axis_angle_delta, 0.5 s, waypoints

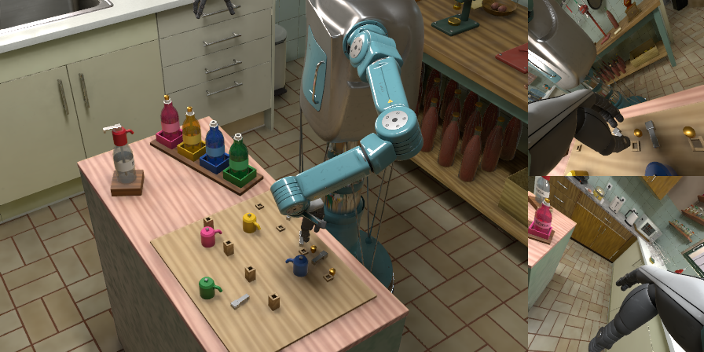R 357 -426 1124, 0 0 -100, 100 0 0, 96, tips 15 -12 123, 21 106 124, 4 106 125. L 259 501 956, 0 0 -100, 62 78 0, 27, tips 15 -26 125, 24 -68 125, 6 -68 125. Base. Camera 609 1622 2098, -16 -76 -63, -98 20 0

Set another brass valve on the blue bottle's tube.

right position: 0.0 -0.1 0.0
left position: -0.9 0.7 -1.6; rotation: 0.17 0.18 -0.97 0.5; gripper: 2.7; thumb: 0.0 0.0 0.0; index: 0.0 0.0 0.0; middle: 0.0 0.0 0.0
base: 0.0 0.0 0.0
